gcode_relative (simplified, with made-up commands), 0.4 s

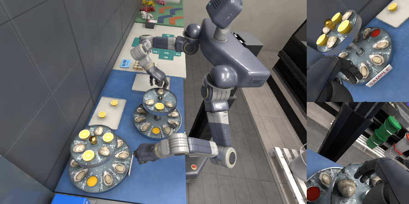R 296 -30 257, -1 0 -100, -94 35 1, 59, tips 15 10 124, 24 84 125, 6 84 125, -10 40 66, -21 39 59. L 394 390 187, 0 0 -100, -94 34 0, 43, tips 15 -18 124, 24 -76 125, 6 -76 126, -10 -40 66, -21 -39 59. Base. Camera 442 713 910, -12 -67 -73, -99 10 6

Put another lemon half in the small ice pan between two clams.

T1 G91 G1 X76.0 Y-21.4 Z-3.3 A0.1 B-0.3 C-25.4 S61.7
T2 G91 G1 X0.1 Y-0.3 Z0.1 A0.0 B0.0 C0.0 S43.4
